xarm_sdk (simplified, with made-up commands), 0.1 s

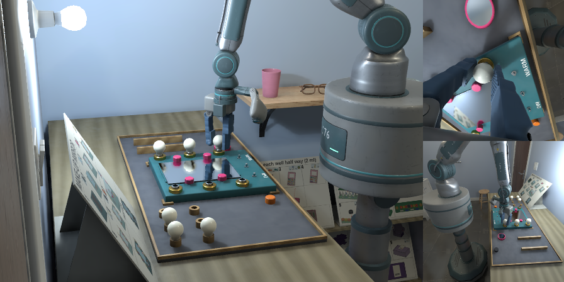R 429 -163 65, 0 0 -100, -70 71 0, 34. Base. Camera 948 1399 663, -28 -90 -34, -96 29 1
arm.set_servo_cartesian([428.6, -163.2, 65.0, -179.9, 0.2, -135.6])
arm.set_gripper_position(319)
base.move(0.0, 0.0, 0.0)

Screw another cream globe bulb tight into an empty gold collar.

arm.set_servo_cartesian([429.2, -164.8, 65.8, -180.1, 0.0, -135.6])
arm.set_gripper_position(254)
